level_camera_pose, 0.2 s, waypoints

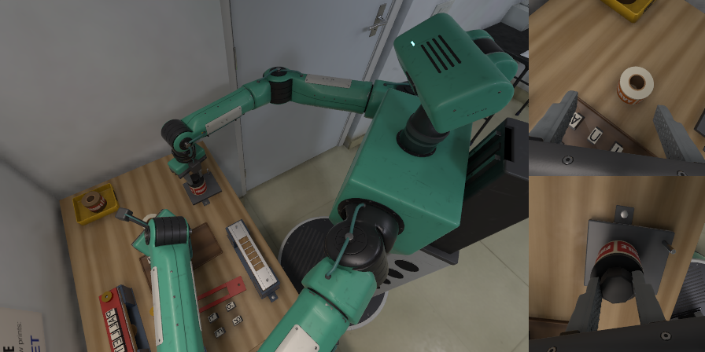R -232 737 478, 0 100 -1, 64 1 76, 32. L -315 682 262, -56 77 32, 50 0 87, 81. Base. Camera 823, 1 83 55, 100 -1 0
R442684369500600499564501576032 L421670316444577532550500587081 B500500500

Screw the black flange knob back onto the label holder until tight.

R442684369500600499593500536021 L421671316445577533550500586081
